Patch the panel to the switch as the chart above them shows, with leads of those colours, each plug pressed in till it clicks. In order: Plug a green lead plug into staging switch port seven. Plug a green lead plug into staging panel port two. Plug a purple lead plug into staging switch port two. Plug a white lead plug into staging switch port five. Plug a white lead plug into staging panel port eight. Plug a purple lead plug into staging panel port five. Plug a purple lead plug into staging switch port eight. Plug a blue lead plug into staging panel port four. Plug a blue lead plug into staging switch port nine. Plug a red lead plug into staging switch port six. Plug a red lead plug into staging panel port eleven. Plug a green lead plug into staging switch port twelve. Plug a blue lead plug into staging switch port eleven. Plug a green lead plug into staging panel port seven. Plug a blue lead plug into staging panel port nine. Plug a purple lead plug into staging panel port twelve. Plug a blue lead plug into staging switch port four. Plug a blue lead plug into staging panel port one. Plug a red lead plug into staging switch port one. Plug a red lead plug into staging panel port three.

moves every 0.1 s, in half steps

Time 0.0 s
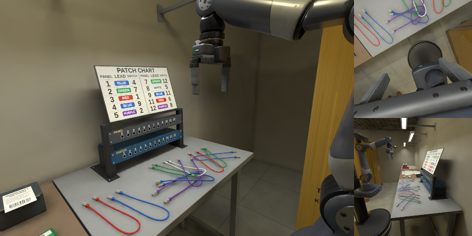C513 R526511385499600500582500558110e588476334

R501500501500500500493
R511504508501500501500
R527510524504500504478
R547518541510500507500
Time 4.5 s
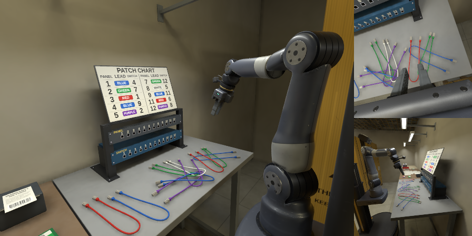C513 R545546467469591529568500573023e584487369

R501530502e500540500
R501514502e500528500
hold
hold
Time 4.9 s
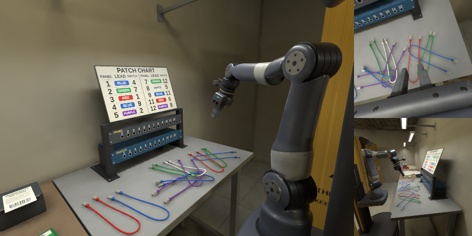C513 R545548467469591529568500573023e584493369

hold
R500502500
hold
R486508500500498500500
R467518500
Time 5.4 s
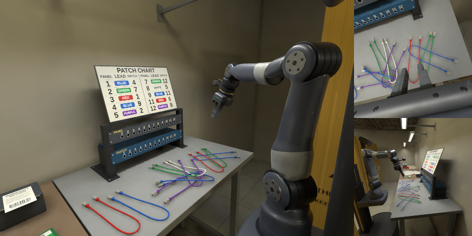C513 R544549467469591529568500574023e584493369

R446532502501496502500
R429542501499494503500
R419548501499492503500
R415550501501492502500
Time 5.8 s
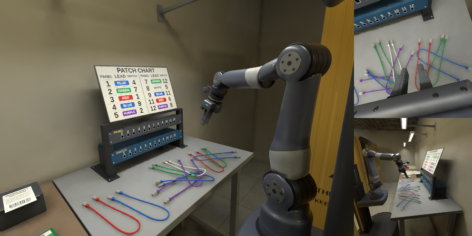C513 R530558467467590527565501576023e582493375

R413550502501492504500
R415550501501492504500
R416550500499492503500
R413550499499492503500
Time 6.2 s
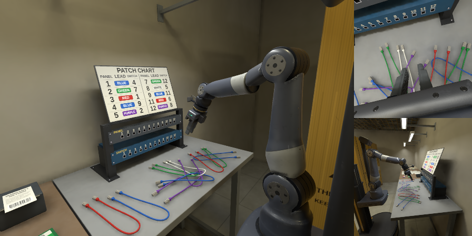C513 R510569467463590525560502580023e576494385

R415550501501492504500
R413550502502492503500
R416550503501492502500
R417548502499492503500
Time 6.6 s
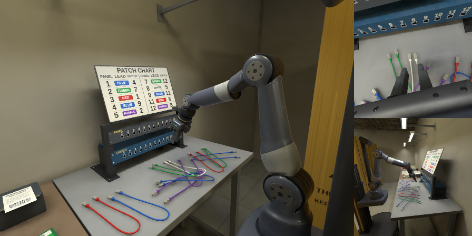C513 R491580468461589523555503583023e565497395

R416550500501492504500
R416550500501492504500
R429546501499492503500
R443546501499494503500
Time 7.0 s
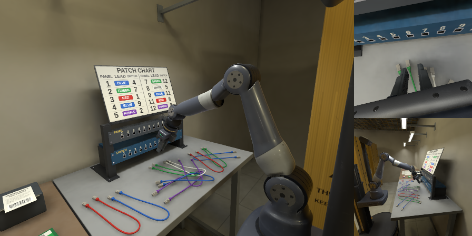C513 R473591468458588520550504587023e552503403

R466544499
R486540497
R499524498
R502508499
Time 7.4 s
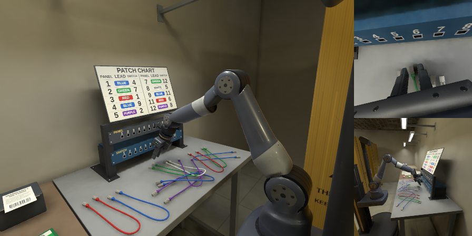C513 R468599468457588520549504587023e547507407

hold
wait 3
R504496499
hold
hold
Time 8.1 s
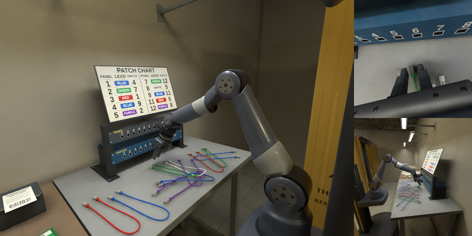C513 R469599468457588520549504587023e548507406

hold
R505514489
R508528480501500502500
R507530481
R507528488501500502500
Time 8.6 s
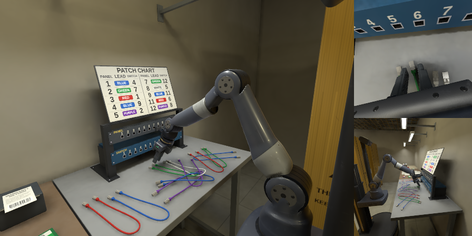C513 R469604465456588520549504587023e547507406

R503528493
R502524496
R502512499
hold
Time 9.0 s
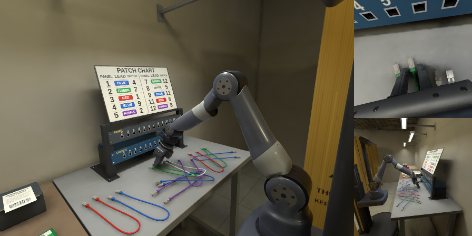C513 R470609464456587521549504587023e546508407

R502502499
R502502499500500500478
hold
hold
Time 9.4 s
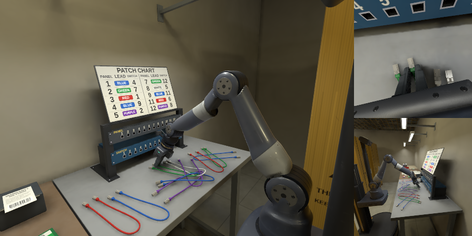C513 R470609464456587521549504587011e546508407

hold
hold
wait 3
R502484499
R503462501
